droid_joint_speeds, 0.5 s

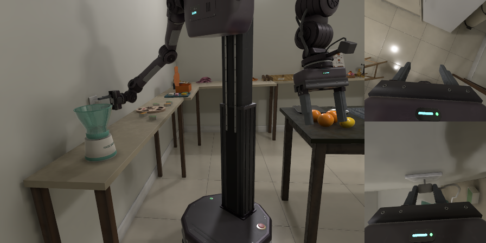R joints -13 34 15 48 -33 56 100, 439 -511 160, 98 21 0, 0 0 -100, 39. L joints -12 111 -47 109 -21 -15 161, 293 578 216, 19 29 -94, 85 -53 1, 76. Torso joints 945. Base. Camera 909 791 383, -60 -75 -26, -77 64 -6

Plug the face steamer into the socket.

[0.08, 0.02, -0.02, -0.09, 0.01, -0.01, 0.02, 1.00, 0.00, -0.01, 0.01, 0.00, -0.01, 0.00, 0.00, 0.31, 0.000, -0.001, 0.000, 0.001]
